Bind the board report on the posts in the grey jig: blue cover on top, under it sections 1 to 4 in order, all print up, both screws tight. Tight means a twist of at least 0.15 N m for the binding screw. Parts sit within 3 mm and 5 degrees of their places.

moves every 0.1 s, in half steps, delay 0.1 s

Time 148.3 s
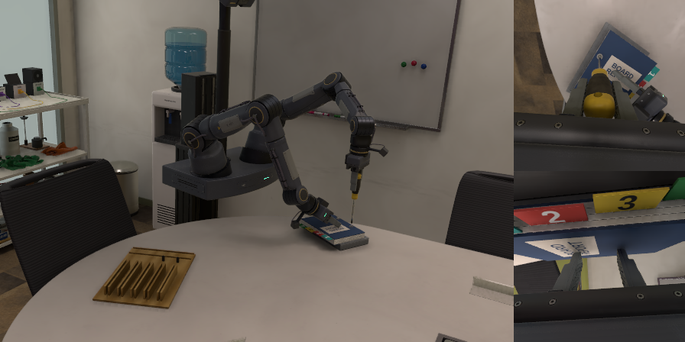C518 R582697716569558543447500585046e511590695 L598662715500600500455500411031e582581788

L492498512500386500500
L488498511500384500500
L490498512500386500500
L489498514500386500500
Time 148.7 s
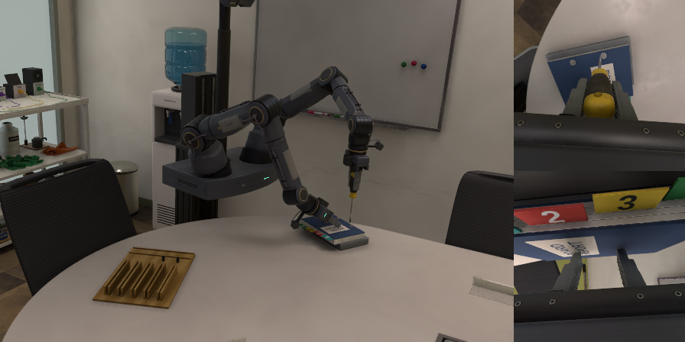C518 R582697717569558543447500585046e511590695 L596662717500600500525500403031e578575789

L489498514500386500500
L489500516500384502500
L491500516500384502500
L489498518500384500500
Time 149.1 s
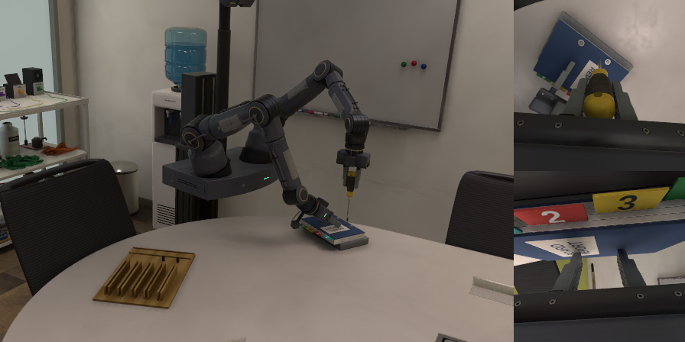C518 R582697716569558543447500585046e511590695 L594662719500600499589499455031e573570788

L488498521500384500500
L489498518500388500500
L491500518500388502500
L491498518500386502500
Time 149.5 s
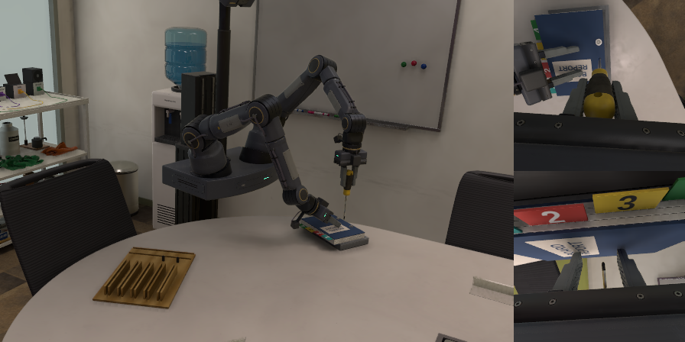C518 R582697716569558543447500585046e511590695 L592662724500600499588500547031e566565787

L489498518500384500500
L489500518500386500500e474486493
L491498516500386500500e474488493
L492498514500386500500
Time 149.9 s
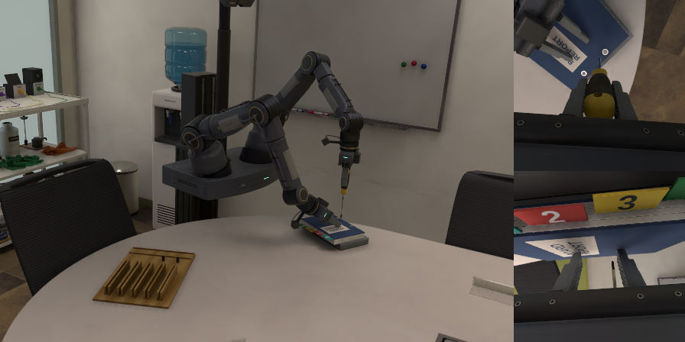C518 R582697716569558543447500585046e511590695 L590662727500600499533500594031e560561786

L491498514500386500500
L492500512500384500500
L496500509500386500500
L500500508500386502500
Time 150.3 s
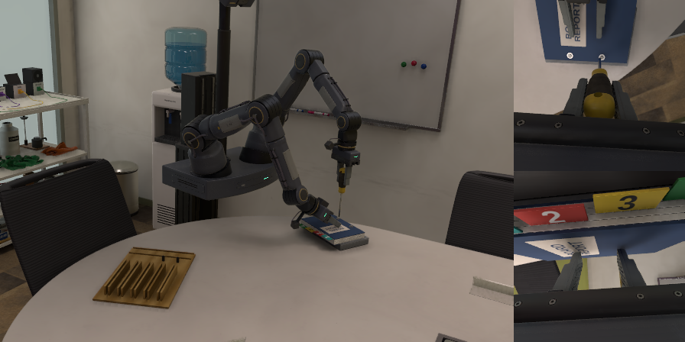C518 R582697716569558543447500585046e511590695 L589662730500600500442500582031e553558784

L495500507500386500500
L497502505500386500500
L496502503500390500500
L498504502500410500500
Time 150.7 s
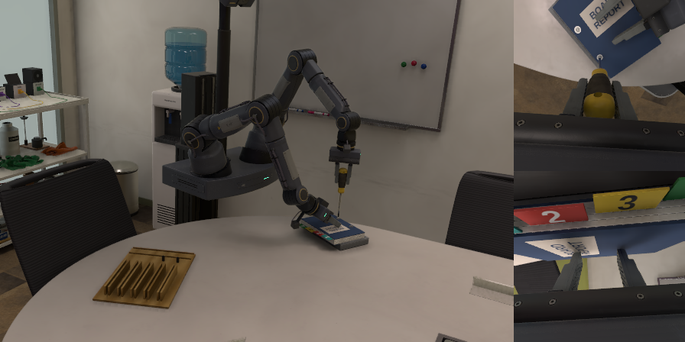C518 R582697716569558543447500585046e511590695 L588663731500600500401500511031e545558779

L498502502500434500500
L498502502500464500500
L498500502
hold
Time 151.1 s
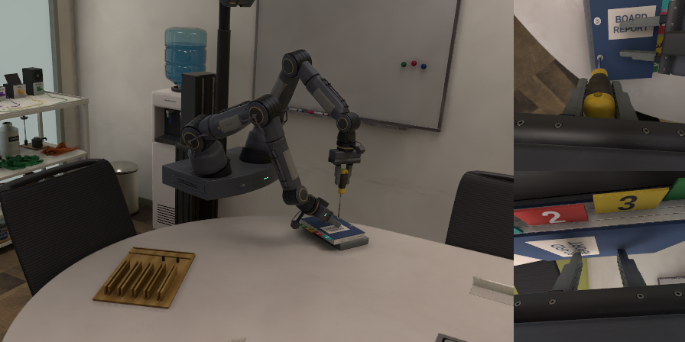C518 R582697716569558543447500585046e511590695 L588664731500600500408500461031e541559775

hold
L500500500500522500500
L500502500500558500500
L500504500500584500500
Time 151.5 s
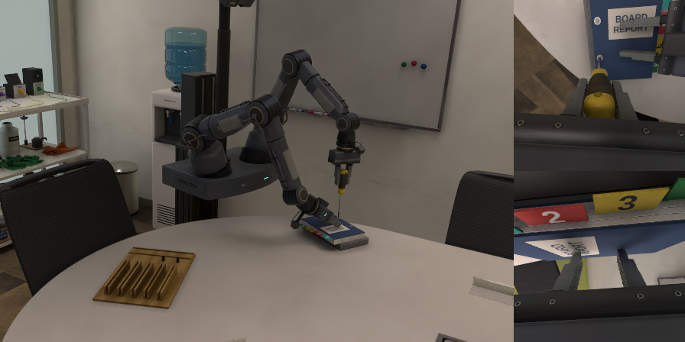C518 R582697716569558543447500585046e511590695 L588664731500600500406500466031e541559775

L502504502498592500500
L502506502498594500500
L498506502498594498500
L498506502498596498500
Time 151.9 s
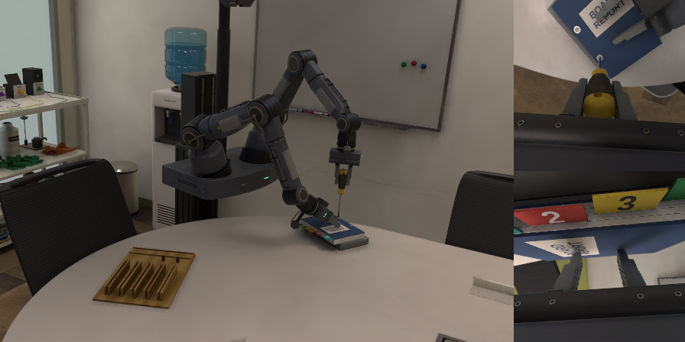C518 R582697716569558543448500585046e511590695 L588664731499600500404499530031e547559779

R498508500 L500504498500594500500
L500504500500592500500
R498506500 L500504498500594500500
L500506502498596500500
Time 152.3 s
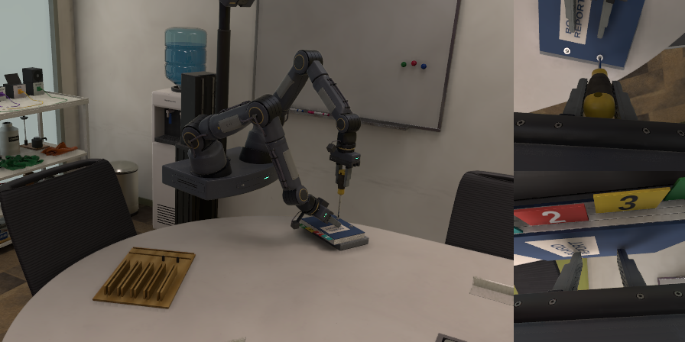C518 R583697716569558543447500585046e511591695 L588664731500600500445500584031e553559783

L500506502498594500500
L498504500498596500500
L496506499500594498500
L496506501500594498500
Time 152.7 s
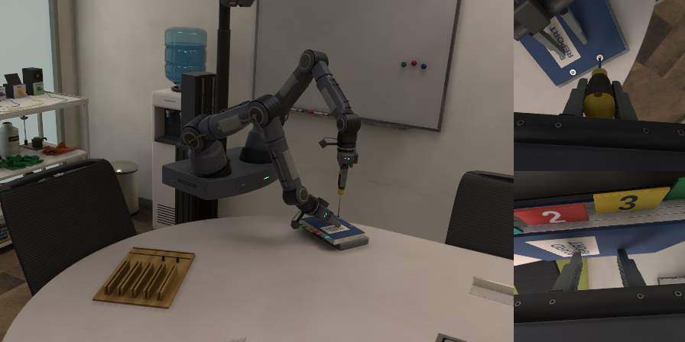C518 R583697716569558543447500585046e511591695 L588664731500600500513500599031e559560787

L498506500500596500500
L496504501500594500500
L496506501500596500500
L496506501500596500500
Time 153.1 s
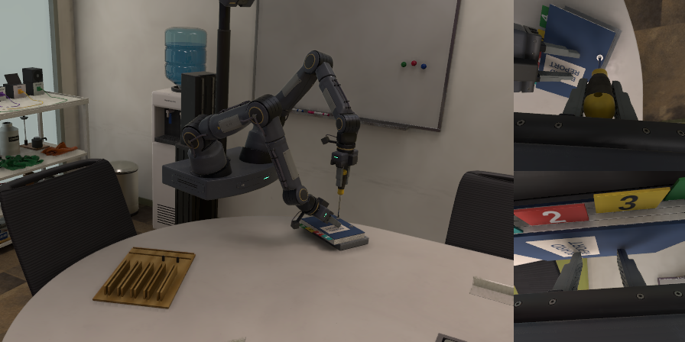C518 R583697716569558543447500585046e511591695 L588664730500600500567500574031e564561790

L496506503500594500500
L499506504498596500500
L499506506498594500500
L498506502500596500500
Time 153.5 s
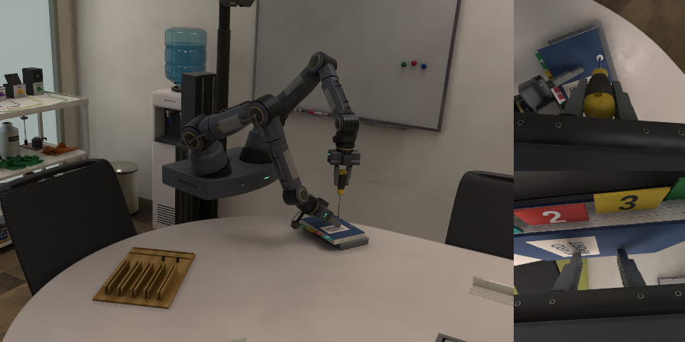C518 R583697716569558543447500585046e511591695 L588664730500600500600500505031e568563794

L498506502500594500500
L498506502500594500500
L498506502500594500500
L497506505500596498500
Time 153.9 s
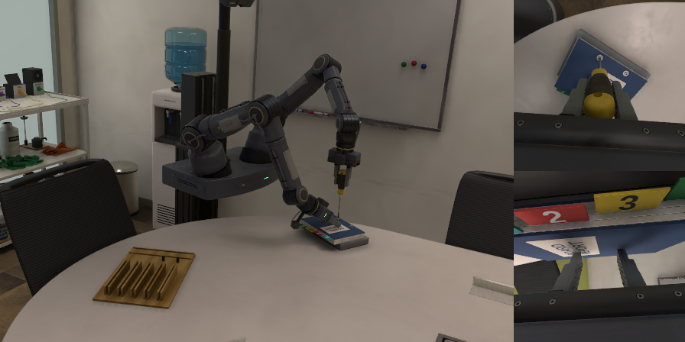C518 R583697716569558543447500585046e511591695 L588664731500600500580500440031e573565797

L498506502500594500500
L501506504500594500500
L500506502500594500500
L501506506498592500500
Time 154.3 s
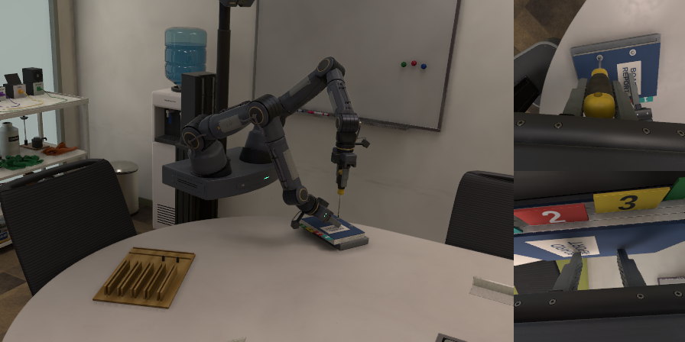C518 R583697716569558543447500585046e511591695 L588664731500600500521500402031e578569799

L498506502500594498500
L498506502500594498500
L498506502500594498500
L503506504498596500500
